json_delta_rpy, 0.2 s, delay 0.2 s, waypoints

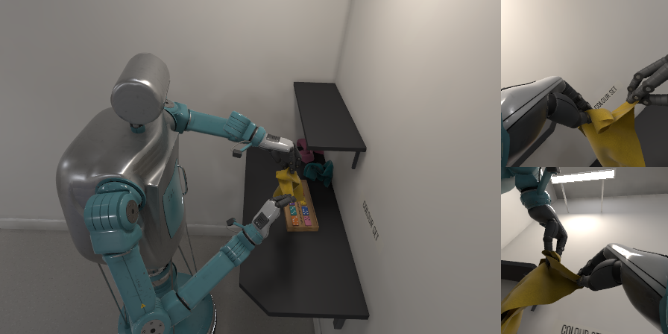R 503 -57 316, 73 68 -8, 24 -14 96, 0, tips 13 45 124, 22 49 125, 3 50 126. L 514 31 362, 46 -10 -88, -86 19 -47, 0, tips 10 -39 124, 21 -47 125, 4 -52 126. Base. Camera 384 -734 961, 0 79 -61, 100 2 3

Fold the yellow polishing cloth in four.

{"right": {"position": {"x": -0.1, "y": -0.2, "z": -0.4}, "rotation": {"roll": 0.1, "pitch": 0.0, "yaw": -0.2}, "thumb": {"thumb_x": 7.8, "thumb_y": 38.5, "thumb_z": -23.4}, "index": {"index_x": -5.1, "index_y": -29.2, "index_z": -17.1}, "middle": {"middle_x": 2.6, "middle_y": -15.9, "middle_z": -10.0}}, "left": {"position": {"x": -0.6, "y": 0.5, "z": 0.1}, "thumb": {"thumb_x": 10.7, "thumb_y": -42.5, "thumb_z": -24.2}, "index": {"index_x": -3.7, "index_y": 25.3, "index_z": -15.6}, "middle": {"middle_x": 1.3, "middle_y": 16.2, "middle_z": -9.2}}, "base": {"forward": 0.0, "left": -0.2, "turn_left": 0.0}}
